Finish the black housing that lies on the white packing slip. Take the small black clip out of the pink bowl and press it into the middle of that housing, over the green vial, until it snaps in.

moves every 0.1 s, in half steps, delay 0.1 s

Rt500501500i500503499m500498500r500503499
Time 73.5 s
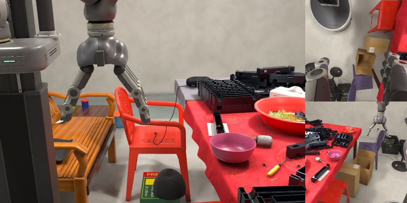C519 R473572438500600500600500509152t500408676i530590678m500590678r470590678e413437481

Rt500492495i500514493m500499499r500514493
Rt500507503i500514493m500485505r500514493
Rt500523508i500514492m500485504r500514492
Rt500522509i500514492m500485504r500514492
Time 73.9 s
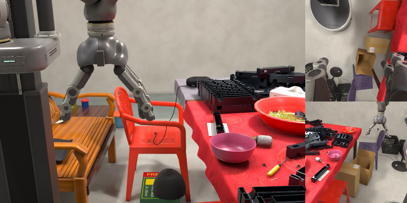C519 R473572438500600500600500509143t500412678i530604672m500579681r470604672e413437481

Rt500523507i500513491m500485503r500513491
Rt500523506i500513491m500485503r500513491
Rt500524504i500512490m500485502r500512490
Rt500524503m500485501
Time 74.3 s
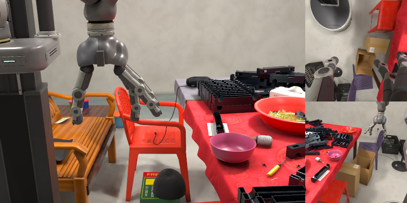C519 R473572438500600500600500509092t500443687i530622659m500559685r470622659e413437481

Rt500524502i500506495m500485501r500506495
Rt500525499m500485500
Rt500521498m500485500
Rt500516497m500489499
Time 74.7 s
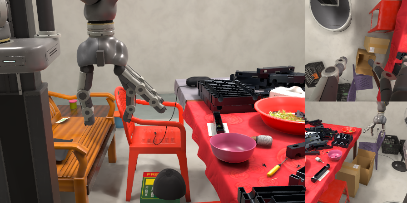C519 R473572438500600500600500509053t500467687i530626655m500543685r470626655e413437481

Rt500512497m500493499
R506500505t500510497m500496499
R513498509t500510496m500497499
R528496519t500509496m500497499
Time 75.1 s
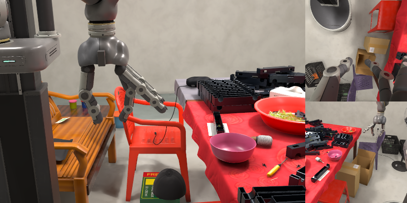C519 R475572440500600500600500508031t500481683i530626656m500536684r470626656e413437481

R544494528t500508496m500497499
R559492540t500508496m500497499
R570490549500500498500t500508495m500497499
R577490553t500507495m500497499
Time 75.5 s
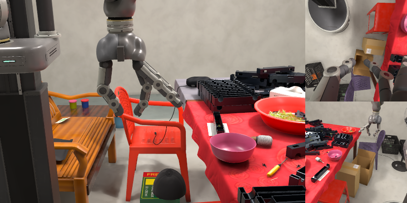C519 R487571448500600500600500508020t500489679i530626656m500533683r470626656e419439484

R579490553t500507495m500497499
R581490556500500498500t500507495m500498499
R581490556t500506494m500498499
R579490553t500506494m500498498
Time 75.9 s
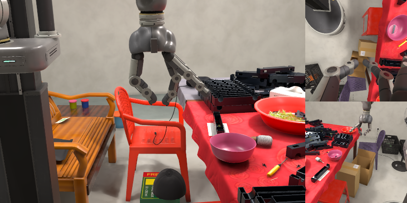C519 R505568460501600500600499508009t500498672i530626656m500530682r470626656e427444488

R579490553500502498500
R579490553m500498499
R579490553500500496500m500497498
R579490553m500497498
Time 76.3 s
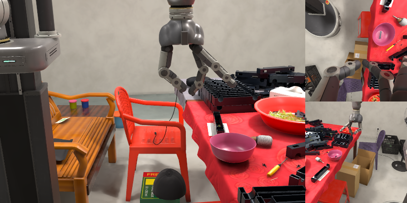C519 R523566472502600500600498507002t500501668i530626656m500527680r470626656e437450493

R579490553
R579490555500500498500
R579490555
R579490553
